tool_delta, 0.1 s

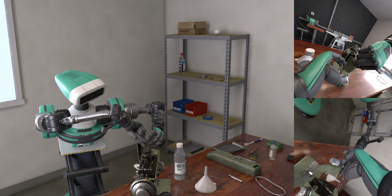R -32 577 1441, 62 73 -27, 13 24 96, 0, tips 15 35 125, 23 48 123, 4 47 122, -10 43 55, -22 42 51. L -2 599 1494, -60 39 -70, -68 21 70, 36, tips 15 -21 124, 24 -72 126, 6 -72 125, -10 -40 67, -21 -39 59. Camera 794, -1 23 97, 100 2 0

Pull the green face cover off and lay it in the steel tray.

R510497485500493484500t500522492i497492496m501492496r500500500l500500500 L518495500492492512501t500500500i500500500m500500500r500500500l499500500
